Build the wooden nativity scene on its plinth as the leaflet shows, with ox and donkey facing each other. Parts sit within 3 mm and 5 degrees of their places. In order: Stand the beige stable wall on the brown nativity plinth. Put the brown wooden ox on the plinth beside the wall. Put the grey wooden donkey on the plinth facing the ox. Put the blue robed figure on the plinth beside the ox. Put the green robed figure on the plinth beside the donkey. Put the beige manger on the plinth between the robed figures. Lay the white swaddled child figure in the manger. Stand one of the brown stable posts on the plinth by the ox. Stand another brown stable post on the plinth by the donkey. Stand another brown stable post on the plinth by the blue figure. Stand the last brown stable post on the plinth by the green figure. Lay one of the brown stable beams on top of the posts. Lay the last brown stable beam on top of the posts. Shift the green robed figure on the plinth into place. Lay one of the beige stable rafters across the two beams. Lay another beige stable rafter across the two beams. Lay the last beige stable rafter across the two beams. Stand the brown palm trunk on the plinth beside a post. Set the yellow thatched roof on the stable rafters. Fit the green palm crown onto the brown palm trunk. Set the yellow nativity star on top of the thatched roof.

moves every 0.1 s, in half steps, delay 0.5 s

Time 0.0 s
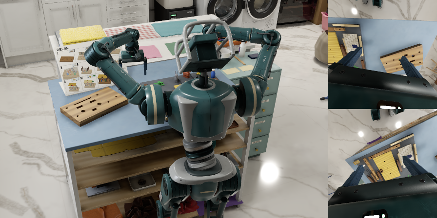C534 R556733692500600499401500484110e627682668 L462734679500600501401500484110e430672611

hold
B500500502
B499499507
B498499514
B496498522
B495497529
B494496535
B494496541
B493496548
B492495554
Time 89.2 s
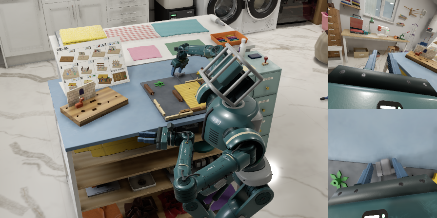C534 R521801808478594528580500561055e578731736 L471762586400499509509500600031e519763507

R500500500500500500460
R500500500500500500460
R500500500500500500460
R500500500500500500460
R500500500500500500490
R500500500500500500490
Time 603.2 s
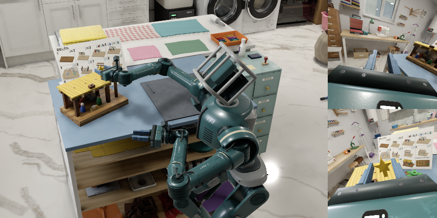C534 R408738702433515573574500568050e494742716 L459760586400500509509500600031e506762506

hold
hold
hold
hold
R498506492
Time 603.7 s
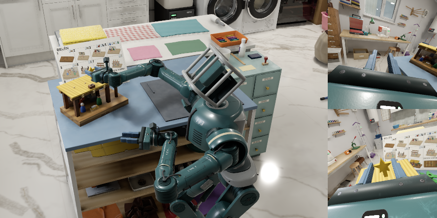C534 R402738700433514573574501568050e490742715 L453760584400499509509500600031e501762505

R497510486
R495518481500498500500
R495522481
R497524486e497498497
R498520492e500494498
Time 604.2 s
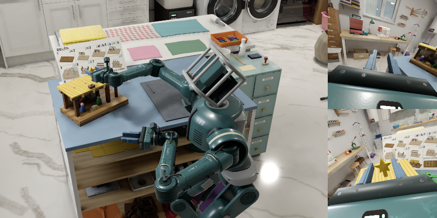C534 R402738699433514573574501568050e489742715 L453760584400499509509500600031e501762505

R499514496
R500510500500500500500
hold
hold
hold
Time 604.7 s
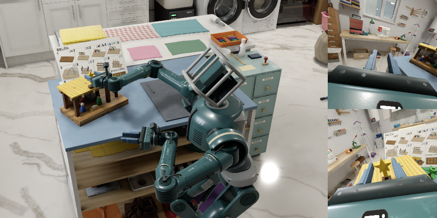C534 R401744695432514572573501568050e487742713 L453760584400499509509500600031e501762505

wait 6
Re502494501
R501500498
R501502498500498500500e504486501
R502504500e504486501
R500506502e502490500
R500512500e502496501
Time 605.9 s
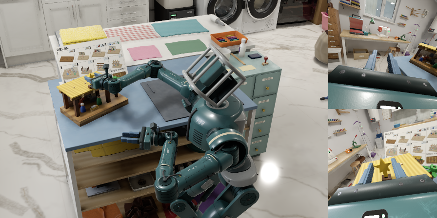C534 R401745695432514572573501568050e487743713 L453760584400499509509500600031e501762505

R500512498e500496498
R500500500500500500500
hold
hold
hold
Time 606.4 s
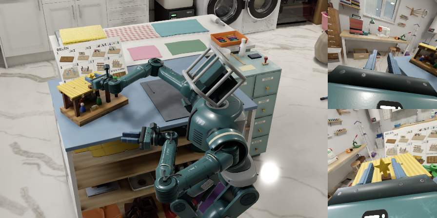C534 R402746695432514572572501569050e488740713 L453760584400499509509500600031e501762505

hold
hold
hold
R500498500
R500494500
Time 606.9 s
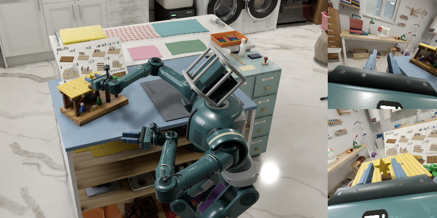C534 R402746695432513572572501569050e488739713 L453760584400499509509500600031e501762505

R500490500e501488498
R500492498e501486498
Re502490500
R500500500
hold
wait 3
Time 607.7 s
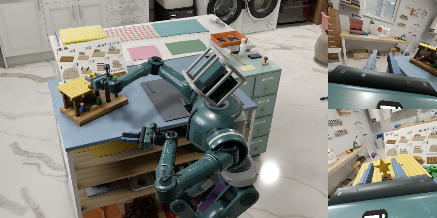C534 R402745695431513572572501569050e489737713 L453760584400499509509500600031e501762505

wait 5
R502502500e501490498
R502506500e504486499
R501506498498500499500e501490498
R500510500e499492496
R500512500e499494496
R500512500e499494496
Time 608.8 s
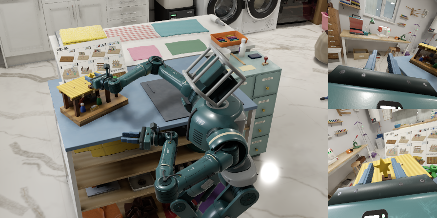C534 R402745695432513572572501569050e489737713 L453760584400499509509500600031e501762505

R500516500e500496498
R498500500500500498500e498506500
R498500500e498506500
hold
hold
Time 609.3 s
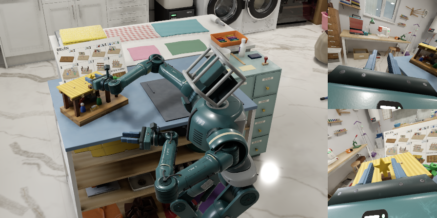C534 R402746695432513572573502569050e489734712 L453760584400499509509500600031e501762505

hold
hold
R500498500
R500494500
R500492500
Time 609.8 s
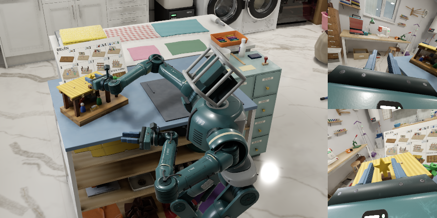C534 R402746695432514572573501569050e489734712 L453760584400499509509500600031e501762505

R500492500
hold
R500498500
hold
hold
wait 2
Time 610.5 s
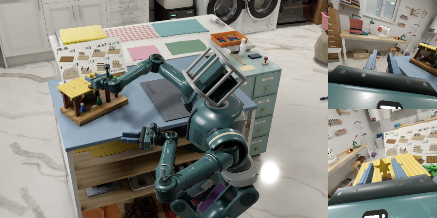C534 R402745695432514572573501569050e489733712 L453760584400499509509500600031e501762505

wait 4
R500502502
hold
R499504502
R498506500
R500510500
R500510500
R500512500
R500516500
R498500500
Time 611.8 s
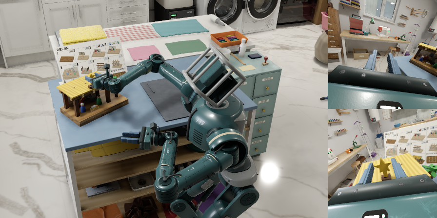C534 R402745695432514572573501569050e489734712 L453760584400499509509500600031e501762505

hold
hold
hold
R500502500
hold
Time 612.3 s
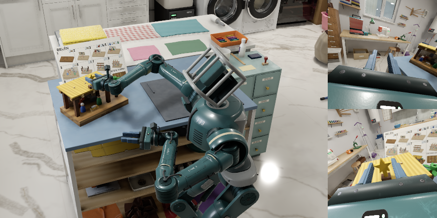C534 R402746695432512572573502569050e489734712 L453760584400499509509500600031e501762505

hold
R500500500
hold
R500498500
R498498500
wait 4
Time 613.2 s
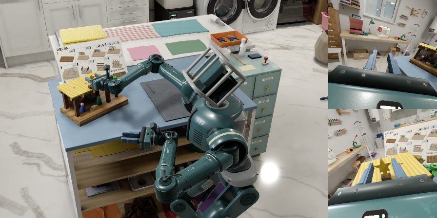C534 R402746695432514572573501569050e489734712 L453760584400499509509500600031e501762505

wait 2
R500504498
R500506498
R500508500
R498512500
R500500500500500500500
R498500500
hold
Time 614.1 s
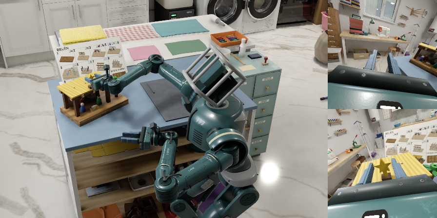C534 R402746695432514572573501569050e489734712 L453760584400499509509500600031e501762505

hold
hold
hold
hold
hold
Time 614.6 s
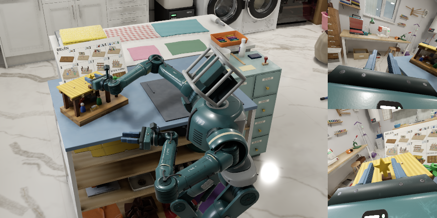C534 R401746695432513572573502569050e489734712 L453760584400499509509500600031e501762505

hold
R500498500
hold
hold
R500498502
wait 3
R502502500
R502504500
R500508500
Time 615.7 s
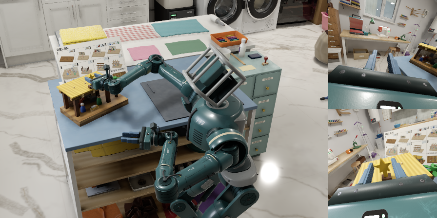C534 R401746696432513572573502569050e489734712 L453760584400499509509500600031e501762505

R498508500
R498512500500500498500
R498516500
R498502500500500498500
hold
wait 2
